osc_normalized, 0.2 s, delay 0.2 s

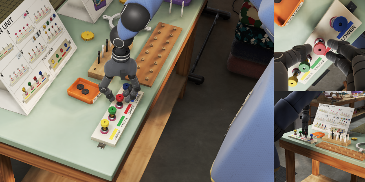R 567 111 932, -1 0 -100, -69 -72 0, 30, tips 0 -27 176, 15 26 178, -15 26 178. Base. Camera -86 1071 2071, 37 -62 -69, -82 -56 6

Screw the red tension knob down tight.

[0.000, 0.000, 0.000, 0.005, -0.004, 0.586, 0.60, 0.000, 0.000, 0.000, 0.000, 0.000, 0.000, 0.000, 0.000, 0.000, 0.000, 0.000, 0.000]
